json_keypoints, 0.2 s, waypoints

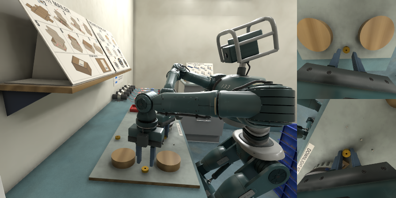R 410 129 27, 1 0 -100, 61 80 0, 24. L 483 369 56, 0 1 -100, -97 25 0, 35. Base. Camera 455 828 392, 5 -97 -25, -100 -6 3
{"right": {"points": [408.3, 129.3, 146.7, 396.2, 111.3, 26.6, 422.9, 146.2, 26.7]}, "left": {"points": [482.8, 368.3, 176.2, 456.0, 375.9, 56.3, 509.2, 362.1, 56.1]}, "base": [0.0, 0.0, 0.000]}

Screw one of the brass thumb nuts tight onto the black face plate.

{"right": {"points": [408.2, 129.2, 154.7, 398.5, 114.2, 34.6, 420.7, 143.3, 34.7]}, "base": [-0.2, 0.0, 0.000]}
